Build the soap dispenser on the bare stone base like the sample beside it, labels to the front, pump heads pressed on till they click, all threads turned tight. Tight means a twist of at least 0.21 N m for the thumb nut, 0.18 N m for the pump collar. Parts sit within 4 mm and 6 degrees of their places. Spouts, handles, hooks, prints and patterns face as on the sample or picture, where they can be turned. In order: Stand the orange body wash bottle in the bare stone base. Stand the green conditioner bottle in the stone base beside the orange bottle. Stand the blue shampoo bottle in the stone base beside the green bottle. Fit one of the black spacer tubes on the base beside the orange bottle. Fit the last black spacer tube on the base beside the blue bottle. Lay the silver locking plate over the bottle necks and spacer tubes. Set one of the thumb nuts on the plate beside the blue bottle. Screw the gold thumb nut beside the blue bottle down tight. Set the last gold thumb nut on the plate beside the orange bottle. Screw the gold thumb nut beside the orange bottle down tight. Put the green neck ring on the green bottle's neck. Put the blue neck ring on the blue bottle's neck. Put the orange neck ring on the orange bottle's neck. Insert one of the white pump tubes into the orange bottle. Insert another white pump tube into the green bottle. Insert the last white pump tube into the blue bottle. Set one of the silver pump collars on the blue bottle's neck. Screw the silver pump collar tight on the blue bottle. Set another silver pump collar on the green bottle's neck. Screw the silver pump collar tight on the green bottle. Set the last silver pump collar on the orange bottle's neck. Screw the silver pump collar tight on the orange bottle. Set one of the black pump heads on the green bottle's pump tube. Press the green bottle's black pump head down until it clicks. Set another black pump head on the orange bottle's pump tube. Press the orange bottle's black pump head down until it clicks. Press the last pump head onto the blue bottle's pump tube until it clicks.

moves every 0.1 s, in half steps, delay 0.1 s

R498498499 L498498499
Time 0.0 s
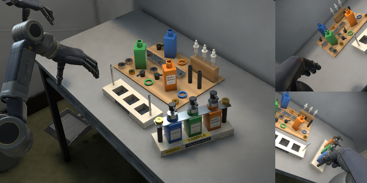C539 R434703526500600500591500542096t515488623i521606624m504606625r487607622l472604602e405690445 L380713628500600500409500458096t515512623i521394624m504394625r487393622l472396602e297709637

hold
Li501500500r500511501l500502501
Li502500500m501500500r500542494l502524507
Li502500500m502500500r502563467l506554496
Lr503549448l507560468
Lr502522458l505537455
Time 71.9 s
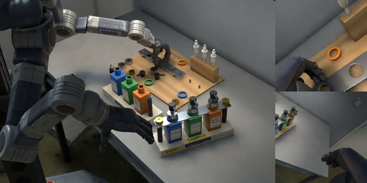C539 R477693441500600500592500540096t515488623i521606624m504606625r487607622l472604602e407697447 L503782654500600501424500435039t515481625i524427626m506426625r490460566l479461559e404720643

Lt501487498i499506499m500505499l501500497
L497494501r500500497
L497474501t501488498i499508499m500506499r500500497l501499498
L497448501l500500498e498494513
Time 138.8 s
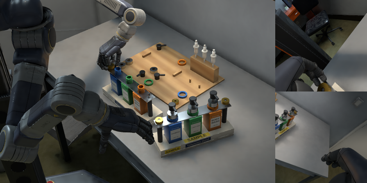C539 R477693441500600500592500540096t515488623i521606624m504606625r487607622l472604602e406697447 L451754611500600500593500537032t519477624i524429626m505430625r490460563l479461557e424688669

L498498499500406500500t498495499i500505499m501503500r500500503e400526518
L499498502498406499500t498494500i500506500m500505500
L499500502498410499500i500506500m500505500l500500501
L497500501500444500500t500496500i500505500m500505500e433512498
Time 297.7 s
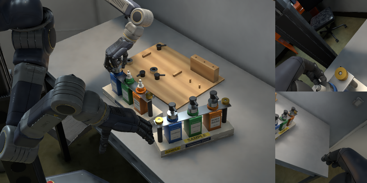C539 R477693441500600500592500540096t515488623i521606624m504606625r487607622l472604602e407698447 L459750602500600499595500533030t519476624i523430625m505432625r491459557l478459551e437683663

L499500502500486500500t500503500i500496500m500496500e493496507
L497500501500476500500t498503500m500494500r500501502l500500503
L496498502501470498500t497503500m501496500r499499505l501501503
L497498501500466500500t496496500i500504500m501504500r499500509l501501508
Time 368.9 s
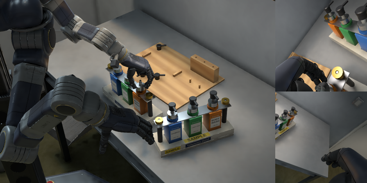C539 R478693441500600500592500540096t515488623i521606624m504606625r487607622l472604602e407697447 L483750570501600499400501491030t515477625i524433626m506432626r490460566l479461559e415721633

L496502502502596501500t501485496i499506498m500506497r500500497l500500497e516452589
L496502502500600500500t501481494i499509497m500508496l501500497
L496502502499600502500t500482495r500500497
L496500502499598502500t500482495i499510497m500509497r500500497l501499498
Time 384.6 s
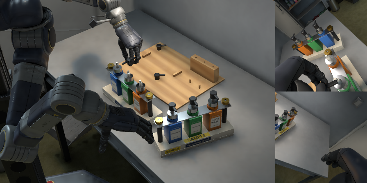C539 R477693441500600500592500540096t515488623i521606624m504606625r487607622l472604602e407697447 L471735590500600500434500575015t515468624i524438626m507438625r490459556l478459551e407696670

L489514473498502499500
L495516489
hold
hold
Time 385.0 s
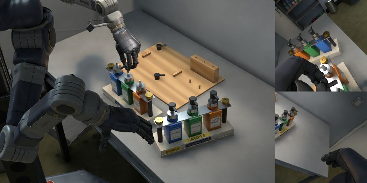C539 R477693441500600500592500540096t515488623i521606624m504606625r487607622l472604602e407698447 L470737586500600500435501576015t515468624i524438626m507438625r490457556l478458551e408698669

hold
L498504503500492500500t502482494i499510496m499508497
L497508505500484500500t503480493i498511496m499509496
L495514504500488500500
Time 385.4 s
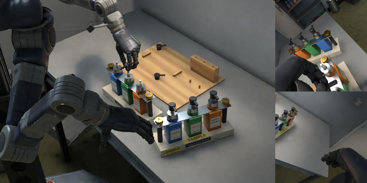C539 R477693441500600500592500540096t515488623i521606624m504606625r487607622l472604602e407698447 L470738586500600500432500573015t515468624i524439625m506438625r490457556l478458551e408698668

L496518502
L497520501
L499518502m500508497
L498516503
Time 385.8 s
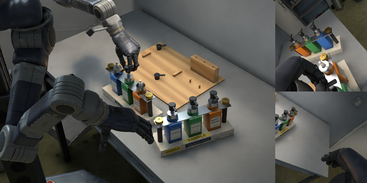C539 R477693441500600500592500540096t515488623i521606624m504606625r487607622l472604602e407697447 L470741586501600499429501571013t515468624i523439625m506439624r490457556l478458551e405701667

hold
hold
L498512503t502478492i499512496m500510497
L498516503t503471488i498515494m500513495
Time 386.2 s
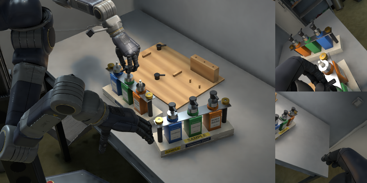C539 R477693441500600500592500540096t515488623i521606624m504606625r487607622l472604602e407698447 L470742586501600499429501571013t516467624i523439625m506439624r490457556l478458551e405701667

L498518503t503470487i497516494
L498520503m499514494
hold
Li498514495
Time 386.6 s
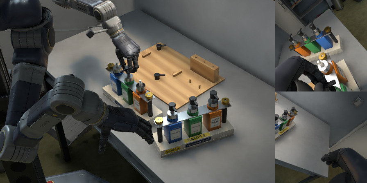C539 R477693441500600500592500540096t515488623i521606624m504606625r487607622l472604602e407698447 L470743586501600499429502571012t516467624i523441624m506440624r490457556l478458551e404701667

Lm499513495
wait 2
L500516507
L500518507
Lt501470487
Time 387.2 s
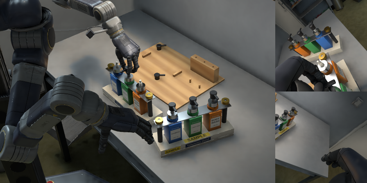C539 R477693441500600500592500540096t515488623i521606624m504606625r487607622l472604602e407698447 L470743586501600499429502571011t516467624i523441624m505439624r490457556l478458551e404701667

Lt503470486
hold
hold
L501512506t502472488
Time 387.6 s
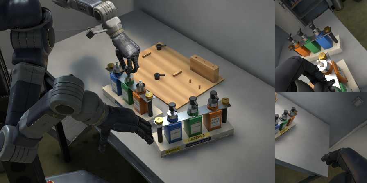C539 R477693441500600500592500540096t515488623i521606624m504606625r487607622l472604602e407698447 L470743586501600499429502571011t517466623i523441625m505439624r490457556l478458551e404701667

L499508504
L498504506t501473489i498513495m500512495
L498502506t501474489
L499498504
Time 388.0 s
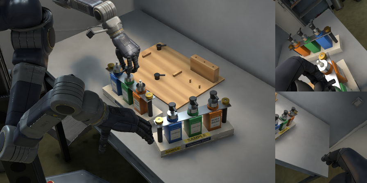C539 R477693441500600500592500540096t515488623i521606624m504606625r487607622l472604602e407698447 L470743586501600499430501571011t517466623i523441625m505439624r490457556l478458551e404701667

L499494504i498512495
hold
hold
hold
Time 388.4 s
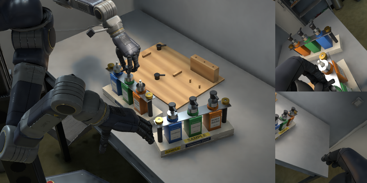C539 R477693441500600500592500540096t515488623i521606624m504606625r487607622l472604602e407697447 L470742586500600500429500571011t517466623i523440625m505439624r490457556l478458551e405701667

L498504503
L498510503t501475490
L498514503
L498516503
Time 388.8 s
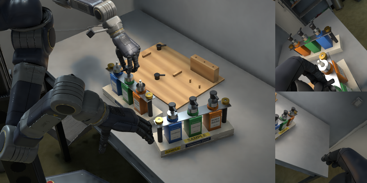C539 R477693441500600500592500540096t515488623i521606624m504606625r487607622l472604602e407697447 L470743586501600499429501571011t517466624i523441624m505439624r490457556l478458551e404701667

L499516504502498501500
hold
L498512506i498511496m500511496
L498508506
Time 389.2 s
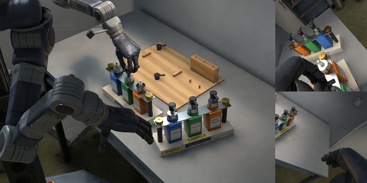C539 R477693441500600500592500540096t515488623i521606624m504606625r487607622l472604602e407698447 L470743586501600499429501570011t517467624i523441624m505440623r490457556l478458551e404702666

L499504504501502503500
L499502504t500480493i499509497m500508497
L498502503500498500500t500493498i500503499m500503499
Lt500501500i500499500m500499500
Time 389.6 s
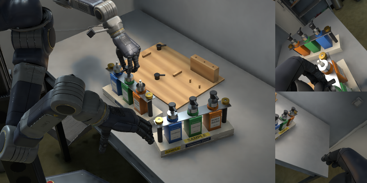C539 R477693441500600500592500540096t515488623i521606624m504606625r487607622l472604602e407698447 L470743586500600500429501570012t517467624i524440625m505439624r490457556l478458551e405702667

Lt500502500i499498500m500498500
L498504503500502500500t500503500i499497500m500497500
Lt500504500i500497500m500496500
Lt499509500i500491500m500491501r500502504l500502503
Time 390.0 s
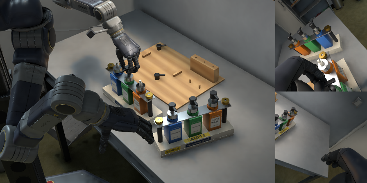C539 R477693441500600500592500540096t515488623i521606624m504606625r487607622l472604602e407697447 L470743587500600500429500571019t517471624i523437625m505435624r490457556l478458551e404701667

Lt498507500i500491500m501494501l500501503
Li500494501m501496501r500502507l501502506
Lr500500504l501501503
Lr500500502l501502503
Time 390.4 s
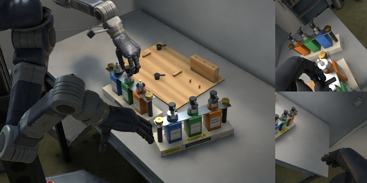C539 R477693441500600500592500540096t515488623i521606624m504606625r487607622l472604602e407697447 L470743587500600500429500571033t516477624i523428625m506429625r490459562l478460555e404701667

L497498501m500499500r500500502l501501503
L497490501
L497478501r500500502
L497468501r500500502
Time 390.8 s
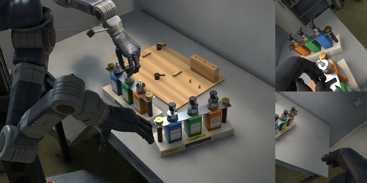C539 R477693441500600500592500540096t515488623i521606624m504606625r487607622l472604602e407697447 L470742587500600499429501571034t516478624i523428626m506428625r490459564l479461559e405701667

L498464503
L497462501
L497464501
L499476502l500500501
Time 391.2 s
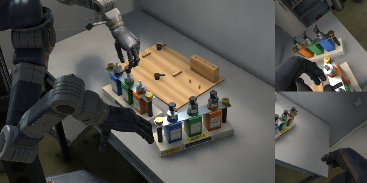C539 R477693441500600500592500540096t515488623i521606624m504606625r487607622l472604602e407697447 L470733587500600500429501571034t516478624i523428626m506428625r490459566l479461559e408699668

hold
hold
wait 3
L496502502
hold
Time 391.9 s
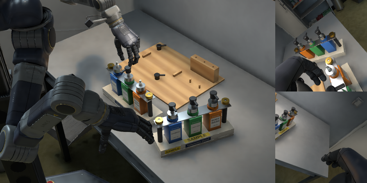C539 R477693441500600500592500540096t515488623i521606624m504606625r487607622l472604602e407697447 L470732587500600500429500571034t516478624i523428626m506428625r490459566l479461560e408698668

hold
hold
L497480501
L496464502496502499500e505484511
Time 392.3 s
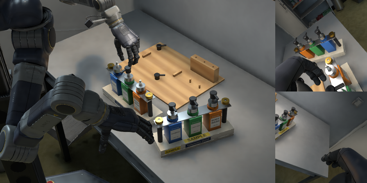C539 R477693441500600500592500540096t515488623i521606624m504606625r487607622l472604602e407697447 L470732587500600500429500571034t516478624i523428626m506428625r490459566l479461560e408699668

L495472504485506494500e472492512
L495488507476508488500
L494502505475510487500
L495512507475508487500
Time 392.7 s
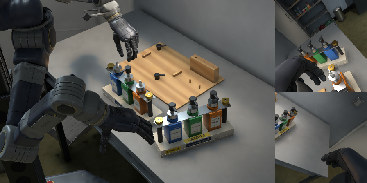C539 R477693441500600500592500540096t515488623i521606624m504606625r487607622l472604602e407697447 L470727587506599485434516574034t516478624i523428626m506428625r490459566l479461560e399698670

L497524505482504490500
L498528503491502496500
L499520502
hold
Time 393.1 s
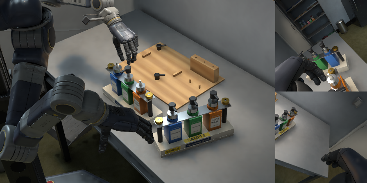C539 R477693441500600500592500540096t515488623i521606624m504606625r487607622l472604602e407697447 L470732587510596476437525573034t516478624i523428626m506428625r490459566l479461560e391701669

L497500501
hold
hold
hold
Lt499496501i500506500m500505500
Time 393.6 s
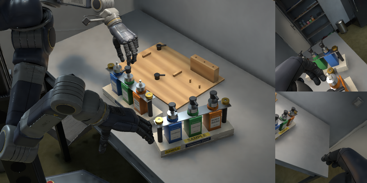C539 R477693441500600500592500540096t515488623i521606624m504606625r487607622l472604602e407697447 L470732587510597476437525573034t516478624i523428626m506428625r490459566l479461560e391701669

hold
Lt500496500i500507499m500505500
Lt500494500i500507500m500505500
Lm500505500
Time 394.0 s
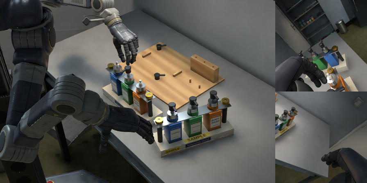C539 R477693441500600500592500540096t515488623i521606624m504606625r487607622l472604602e407697447 L470732587510597476436525573022t515473625i524437625m506434625r490459566l479461560e391701669

Lt500495500i500505500m500505500
Lt500495500i500506500m500505500
Lt500495500i500506500m500505500
Lt500495500i500506500m500505500
